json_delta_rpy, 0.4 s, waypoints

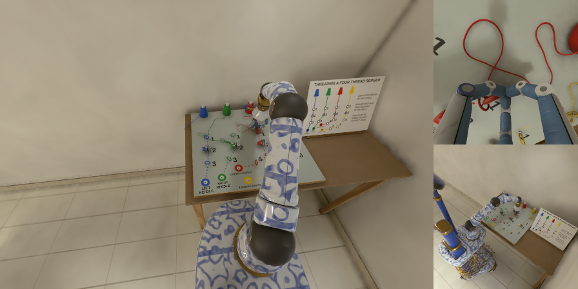R 645 -165 801, 9 0 -100, 47 -88 4, 0, tips 0 -8 133, 6 4 132, -7 4 133. Base. Head -6 51. Camera 15 143 1457, 62 -7 -78, -11 -99 0

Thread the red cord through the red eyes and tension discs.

{"arm": {"position": {"x": -11.7, "y": 0.1, "z": -2.7}, "rotation": {"roll": 0.3, "pitch": 2.3, "yaw": 0.0}, "thumb": {"thumb_x": 0.0, "thumb_y": 3.8, "thumb_z": -2.2}, "index": {"index_x": -3.9, "index_y": -2.1, "index_z": -2.9}, "middle": {"middle_x": 4.0, "middle_y": -4.0, "middle_z": -3.9}}, "base": {"forward": 0.1, "left": 0.0, "turn_left": 0.0}, "head": {"pan": 0.1, "tilt": 0.0}}
